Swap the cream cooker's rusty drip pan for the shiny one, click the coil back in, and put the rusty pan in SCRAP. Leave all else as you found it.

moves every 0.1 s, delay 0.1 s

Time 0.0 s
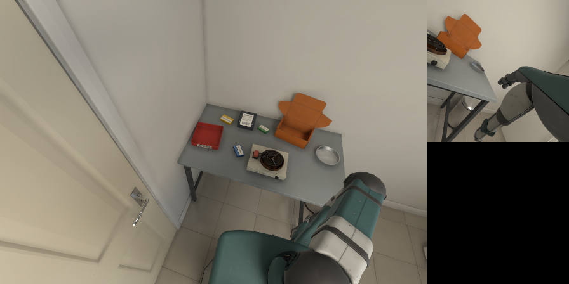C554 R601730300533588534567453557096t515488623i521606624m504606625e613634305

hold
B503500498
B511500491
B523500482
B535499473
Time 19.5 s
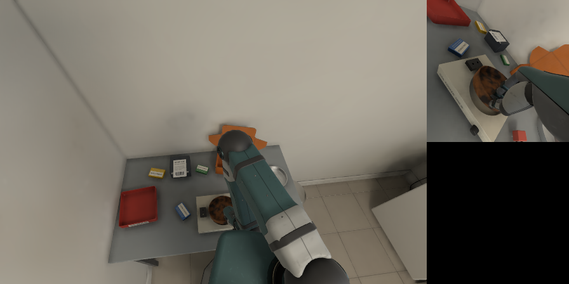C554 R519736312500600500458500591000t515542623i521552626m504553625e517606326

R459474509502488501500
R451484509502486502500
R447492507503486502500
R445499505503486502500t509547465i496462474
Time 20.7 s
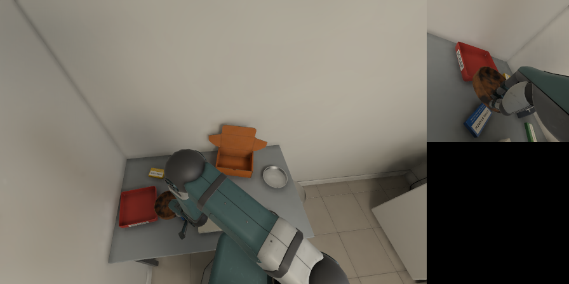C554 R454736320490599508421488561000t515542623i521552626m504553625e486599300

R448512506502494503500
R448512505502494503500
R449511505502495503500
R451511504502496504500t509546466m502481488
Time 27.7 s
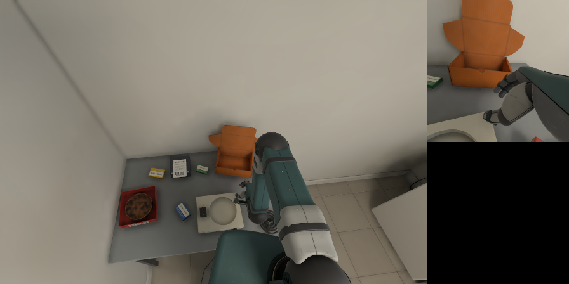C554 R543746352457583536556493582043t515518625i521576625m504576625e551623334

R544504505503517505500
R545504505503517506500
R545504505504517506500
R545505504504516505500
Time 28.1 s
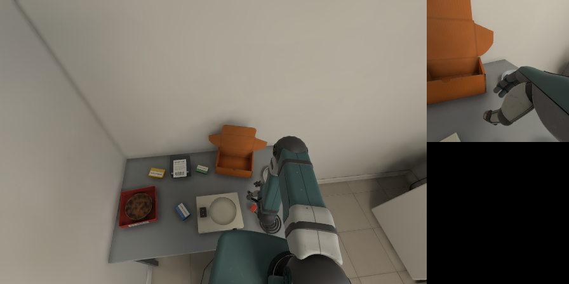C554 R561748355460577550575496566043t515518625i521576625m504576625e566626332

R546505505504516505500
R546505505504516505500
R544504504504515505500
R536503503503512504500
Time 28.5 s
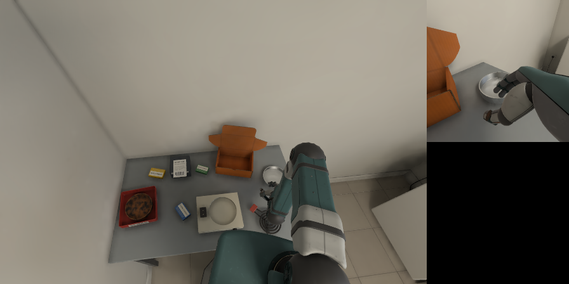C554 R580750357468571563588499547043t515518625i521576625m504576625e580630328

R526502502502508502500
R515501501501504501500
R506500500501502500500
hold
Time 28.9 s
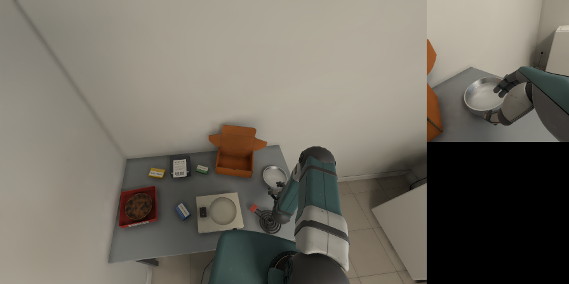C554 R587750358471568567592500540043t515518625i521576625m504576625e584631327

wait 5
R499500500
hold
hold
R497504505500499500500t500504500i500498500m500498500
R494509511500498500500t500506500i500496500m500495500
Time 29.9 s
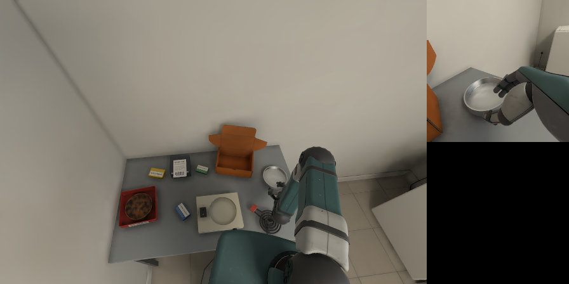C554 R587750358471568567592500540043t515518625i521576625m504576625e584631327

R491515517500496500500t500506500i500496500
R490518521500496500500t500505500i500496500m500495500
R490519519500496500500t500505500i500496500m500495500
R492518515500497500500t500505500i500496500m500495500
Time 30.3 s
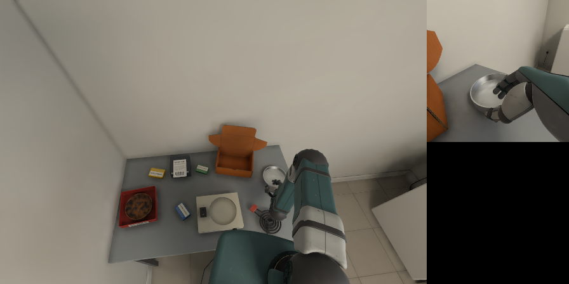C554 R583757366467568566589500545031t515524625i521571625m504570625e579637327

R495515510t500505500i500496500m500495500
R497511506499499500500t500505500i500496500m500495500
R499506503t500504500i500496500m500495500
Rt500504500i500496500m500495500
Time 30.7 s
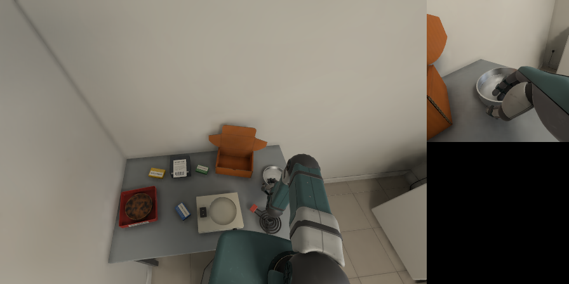C554 R581763370465568564588500547020t515530625i521566625m504564625e577642326

R500501499500500500500t500505500i500496500m500496500
Rt500505500i500496500m500495500
Rt500505500i500496500m500495500
Rt500505500i500496500
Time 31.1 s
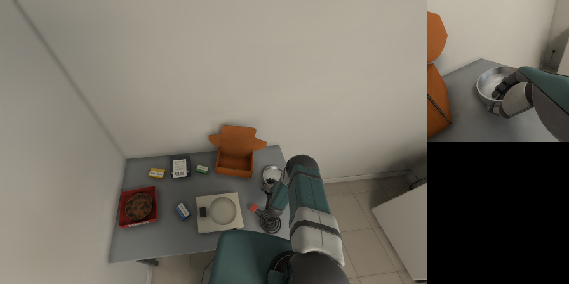C554 R581763370465568564588500547010t516535625i521562625m504559625e577642326

Rt499505500i500496500m500495500
Rt499502500i500495500m500496500
R500500500t500500499i500495500m500496500
Ri500495500m499500500
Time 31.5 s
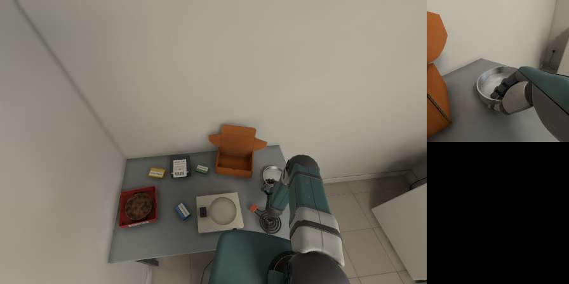C554 R581763370465568564588500547002t515538625i521557625m504554625e577642326

Ri500495500m500501500
Rt501512497i499495498m500497499
Rt504533485i498482490m501490495
Rt507546471i498472482m501484491
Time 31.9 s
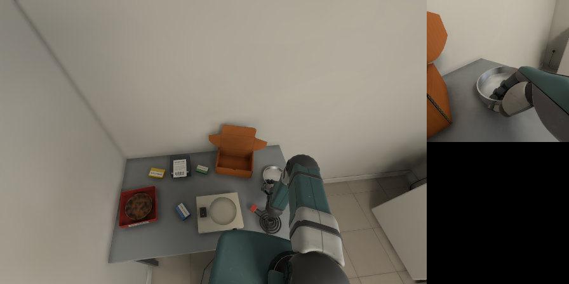C554 R581763370465568564588500547000t515539624i521553625m504554625e577642326

Rt505539477i498476486m501486492
Rt505537478i497477487
Rt506539476i498476485m502486492
Rt509543471i498473483m504484491
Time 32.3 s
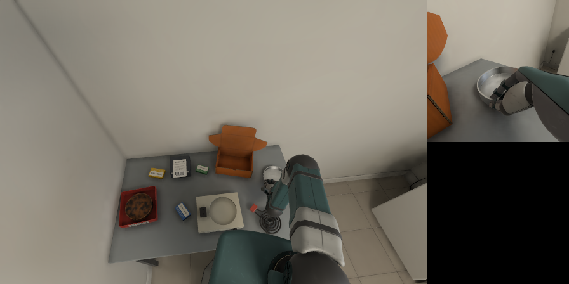C554 R581763370466568564588500547000t513541624i520552624m501553624e577642326

R500500499t511549464i498469479m504482490
R500493499
R500483500m503482489
R500474500t507544470i498472482m501484490
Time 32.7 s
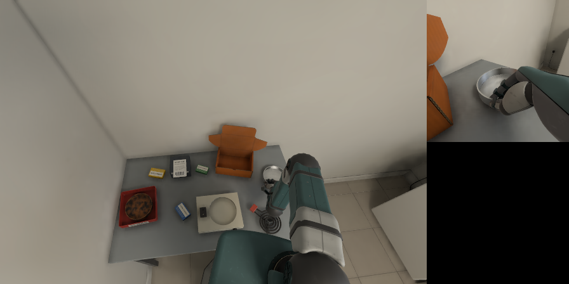C554 R581760370465568564588500547000t515542624i521552624m504553625e577638327

R499467499t506540474i498474484m501485491
R494464494500499500500t507544470i498470481m501483490
R487465487500498500500t508547466i498466478m501482489
R478472478501496500500i498466477
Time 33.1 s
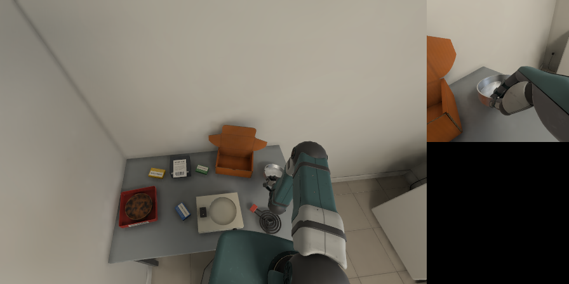C554 R578745367465569563588501548000t516543623i521554625m503553625e577624330

R470480470501495500500
R466486466500494500500t507546466m502482488
R464489466500493500500
R463492467501492500500
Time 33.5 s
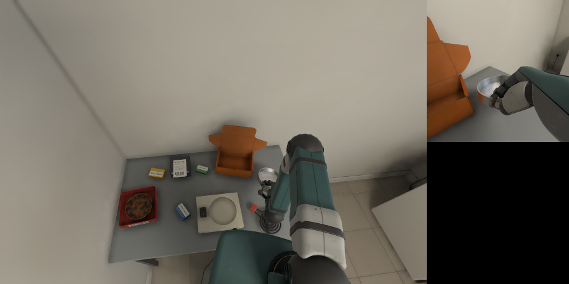C554 R565738353459569560583500556000t516543623i521554625m504553625e570621332

R461494467501490500500
R460495468500489500500
R459496469500488500500
R459497471500487500500
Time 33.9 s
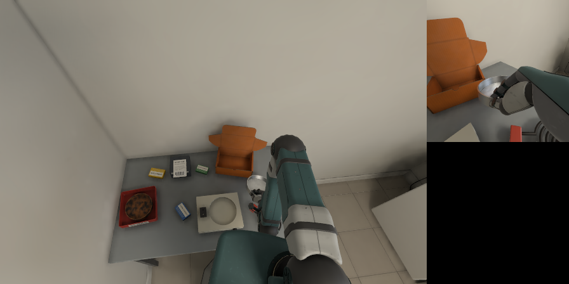C554 R548736339451569553574500568000t516543623i521554625m504552624e557625334

R458499471500486501500
R458500472500485501500
R458501472500484500500
R459501472501483500500
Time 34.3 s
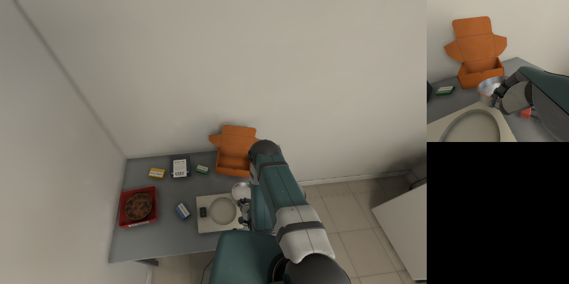C554 R530736326440569541557500582000t516543623i521554625m504552624e539631332

R461501471501483501500
R464502472500484501500
R468502475500485500500t506545467i498465476
R476501482500489500500
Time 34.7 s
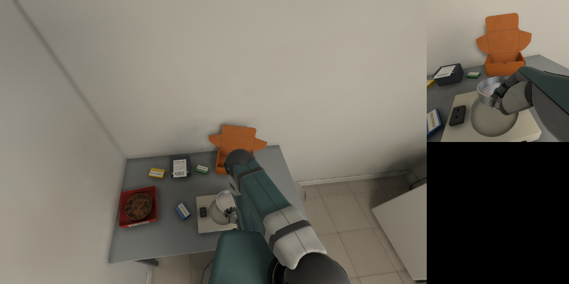C554 R515736314432568526536500593000t516543623i521554625m504552624e520635325

R485501488500493500500
R493501494500496500500
hold
hold
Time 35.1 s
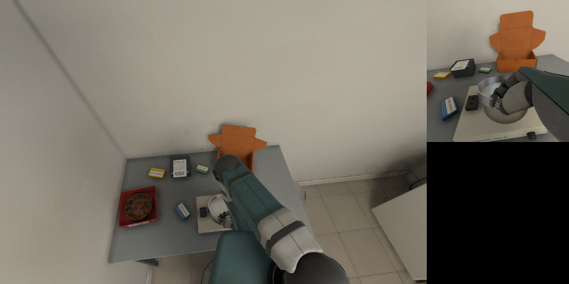C554 R511737311430569522530500595000t516543623i521554625m504552624e515636323

hold
R501508498
R502516496
R502522495
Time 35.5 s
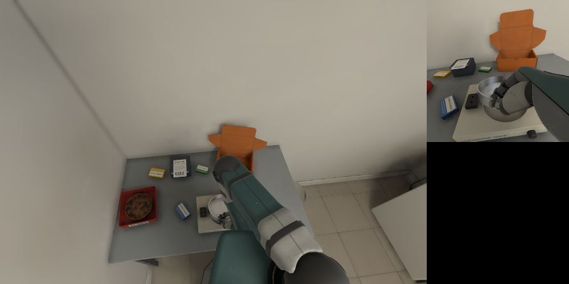C554 R511740310430568521530500596000t516543623i521554625m504552624e515639322

R502523497
R503519501500501500500
R503514504
R502512503t506545468m502481488
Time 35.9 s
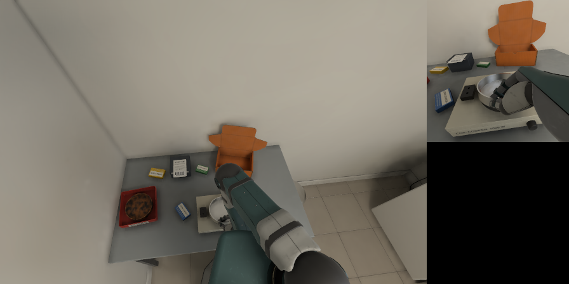C554 R512749310430568522531500595000t515543623i521553625m503553625e517646320

R501511500
R500509499
R500507498
R500504499
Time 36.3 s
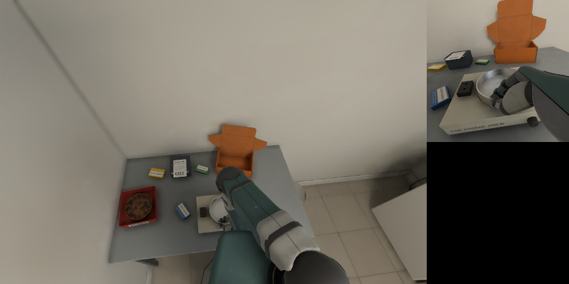C554 R512753310430568522530500595000t515542623i521552624m504554625e517649319

Ri498467478m501479487
R500500500
hold
Rt504537478i498474485m500484491
R500499500t501514495i499491496m500494497
Rt500499500i500501500m499501500
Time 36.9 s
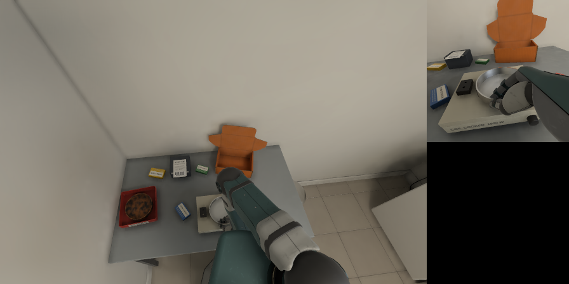C554 R512753310430568522530500595000t515542624i521552624m506554625e517650319

R500499500t500497500i500503500m499503500
Rt500496499i500505500m499505500
Rt501486499i500515500m500514499
Rt501486500i500513501m500512500
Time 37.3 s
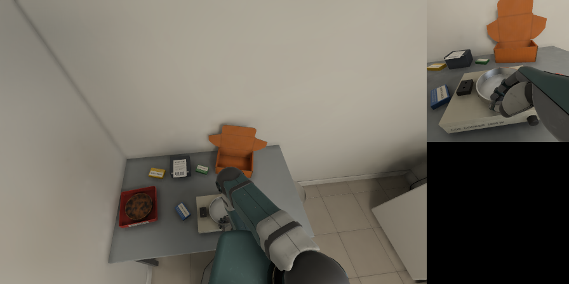C554 R512753310430568522530500595008t514536623i520559625m504560625e517649319

R500499500t501494501i501504501m500503500
R500493500t500489501i501509501m500508501
R500485500t500480501i500519500m500519500
R508479502500502499500t500473500i500527500m500526500
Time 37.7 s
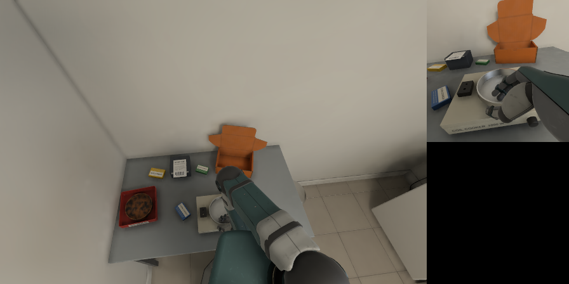C554 R512750310430568522530500595037t515521625i521573626m504573626e517647320

R518475506499506497500m500521500
R531481509498510495500
R541491512498513493500
R546498514497515492500
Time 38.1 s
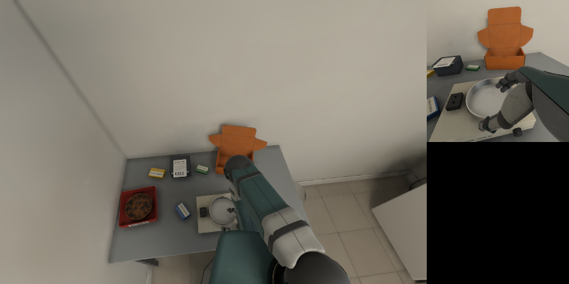C554 R524742314439574529543500590077t515501624i521593626m504593626e529640328

R547500514496515492500
R548501514495515492500
R549502514495515493500
R548503514495514493500
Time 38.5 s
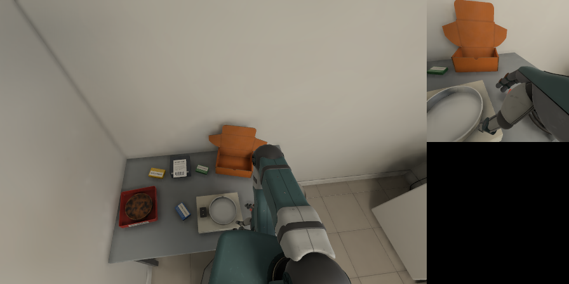C554 R545743320455582536562500578078t515500624i521593626m504593626e554633332

R545504513494512494500
R536503511495509495500
R526502508497506497500
R515501504498503498500
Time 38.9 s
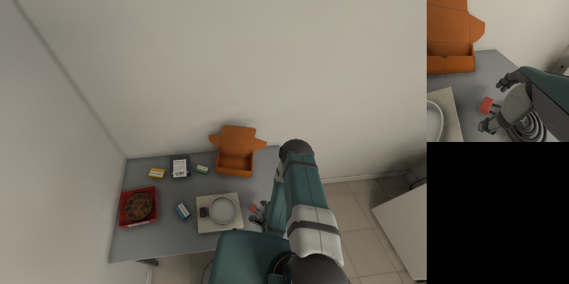C554 R560745325465587536572500569078t515500624i521593626m504593626e570627331

hold
hold
hold
R497508503501499500500t500506500i500497499m500496499
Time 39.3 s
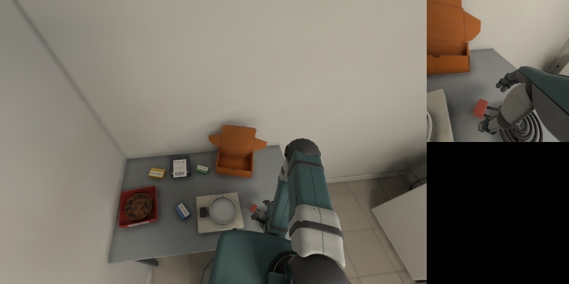C554 R562745325466587535573500569078t515500624i521593626m504593626e572626331

R494516507501498501500
R491522510500497501500t500506500i500496500m500495500
R490525510500496500500t500506500i500494500m500495500
R492522508500497500500t500506500i500493500m500495500
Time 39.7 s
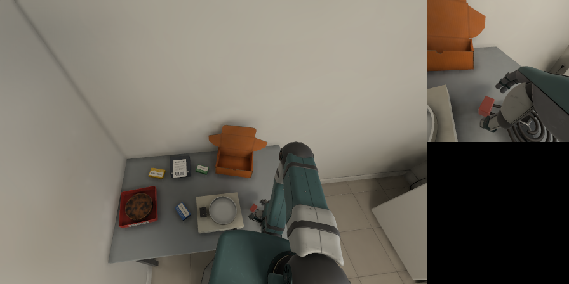C554 R558753329464587534570500572067t515506624i521588625m504588625e567633331

R496515505500498500500t500505500m500495500
R498508502t500505500i500494500m500495500
Rt500504500i500494500m500495500
R500500500t500504500m500495500
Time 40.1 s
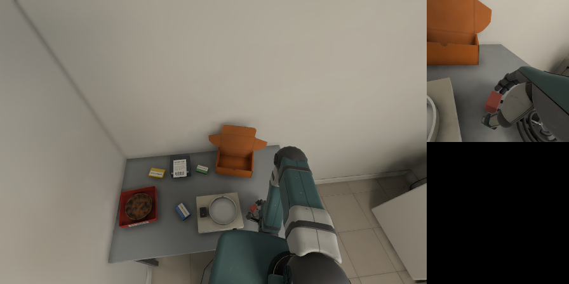C554 R557758330464587534568500573054t515512624i521580625m505582625e566636331

Rt500504500i500495500m500495500
Rt500504500i500495500m500495500
Rt500504500m500495500
Rt500504500i500496500m500495500
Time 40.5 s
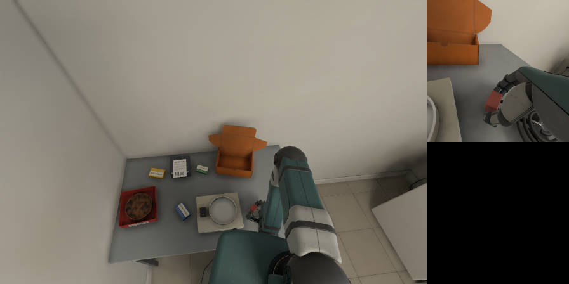C554 R557758330464587534568500573044t515517624i521574625m505576625e566636331

Rt500504500i500496500m500495500
Rt500504500i500496500m500495500
Rt500504500i500496500m499495500
Rt500499500i500496500m499495500
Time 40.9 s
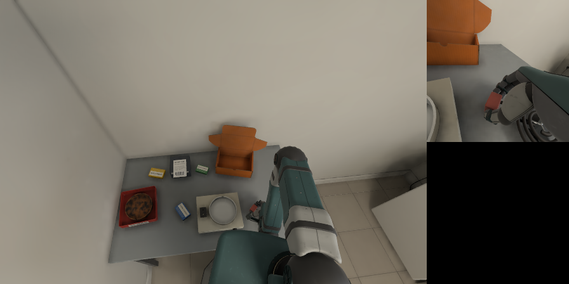C554 R557758330464587534568500573036t515520624i521571625m504571625e566636331

Rt500510498i500495499m500497499
Rt503532490i499482494m501491496
Rt506551476i499470487m501485493
Rt507553472i499467485m500482492
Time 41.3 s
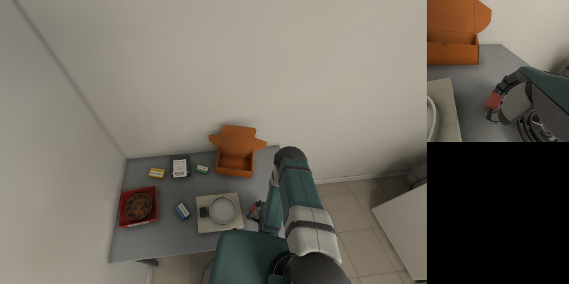C554 R557758330464587534568500573032t515522624i520569625m504570625e566636331

Rt507553472i500465484m500480492
hold
hold
R500491500t507552471
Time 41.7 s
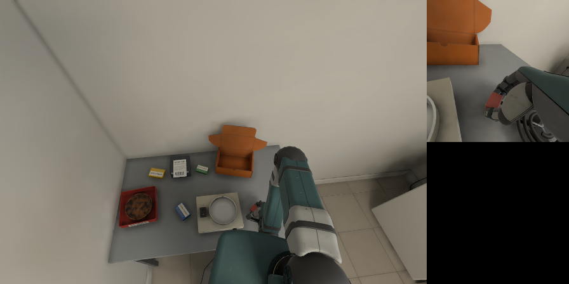C554 R557758330464587534568500573031t515523624i520569625m503569625e566636331

R499480500
R496469500500498500500
R489464500500496500500
R476468499499490499500
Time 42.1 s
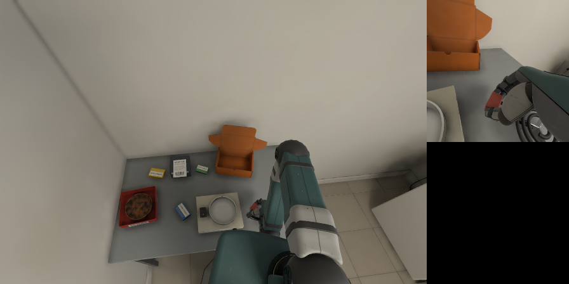C554 R555746330463587533566500575031t515523624i520569625m503569625e564626333

R463476498499485498500
R456482498499482498500
R453485498499482498500
R453487497499481498500
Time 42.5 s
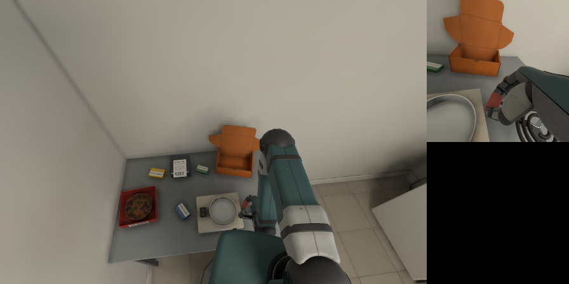C554 R538737329458588522546500589031t515523624i520569625m503569625e546616334

R453489497499481498500
R452491496499482498500
R451492496499482498500
R449494496499481498500
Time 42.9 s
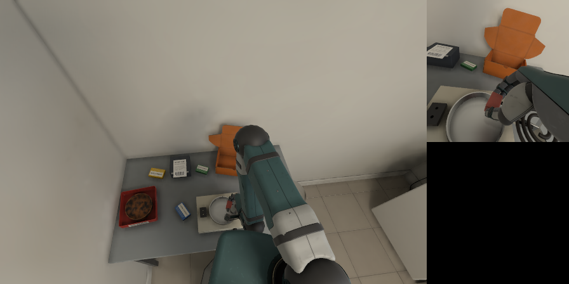C554 R517734327457590509520500598031t515523624i520569625m503569625e525608330

R448496495499482498500
R447498495500482498500
R450502496500483498500
R464512496500488498500
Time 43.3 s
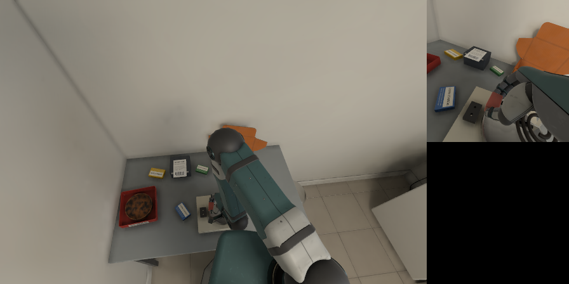C554 R495733325459591498494500600031t515523624i520569625m503569625e507603321

R480521498500494499500
R493523499
R499518500
R501510500500500500500
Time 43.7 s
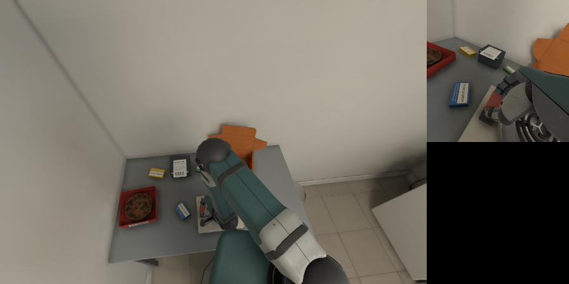C554 R490742324460591495488500599031t515523624i520569625m503569625e503611319

hold
hold
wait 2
R502499500500500499500
Rt506552472
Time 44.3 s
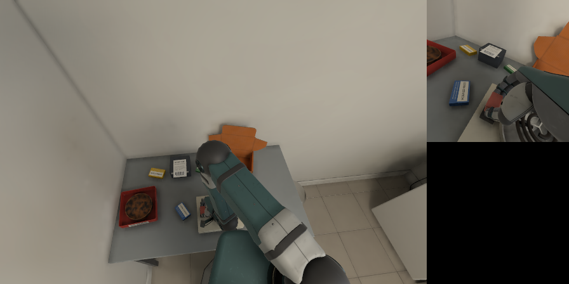C554 R490743324460591495488500599031t515523624i520569625m503569625e503612319

R502499501
hold
hold
hold
R500502501
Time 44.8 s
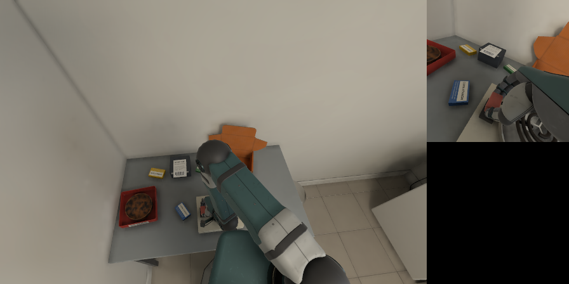C554 R490743324460592495488500599031t514523624i520569625m503570625e503612319

R499505502
R500505502
R501504501
R501504500
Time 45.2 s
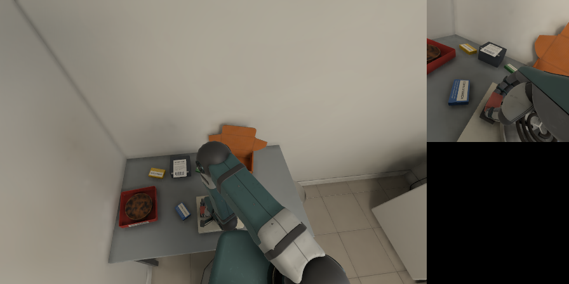C554 R490745324460592495488500599031t514523624i520569625m503570625e503613319

R501503500
hold
R501500501
hold
hold
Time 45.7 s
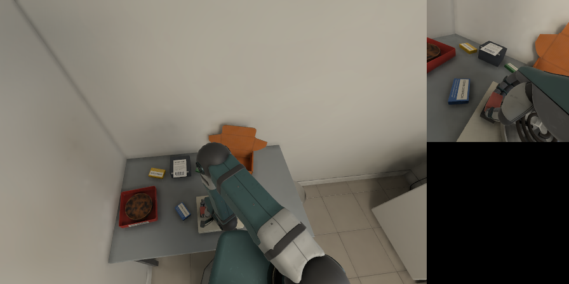C554 R489746324460592495488500599031t514523624i520569625m503570625e503614319

R501504500
R501508500
R501509500
R501511500
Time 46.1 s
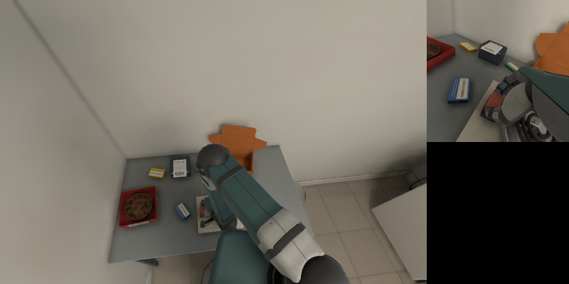C554 R489748325460591495488500599031t514523624i520569625m503570625e503616319

R501514500t508552471
R501516500
R501516500
hold
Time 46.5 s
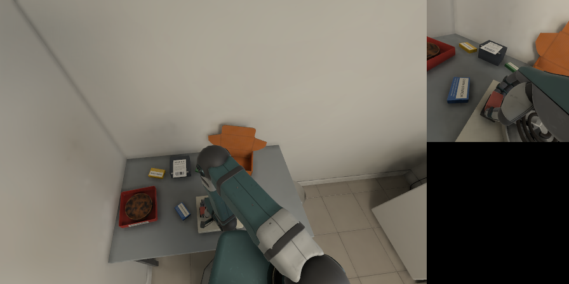C554 R489749325459591496488499599031t515523624i520568624m504569624e502618320

hold
R500507500
R500501500
R500497500
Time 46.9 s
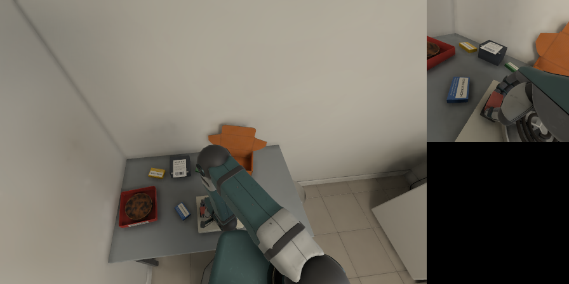C554 R489748325460592496488500599031t515523624i520568624m504569624e503617319

R500495500
R500495499
R500495499
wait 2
R501492499t503530490i500481494m501490497
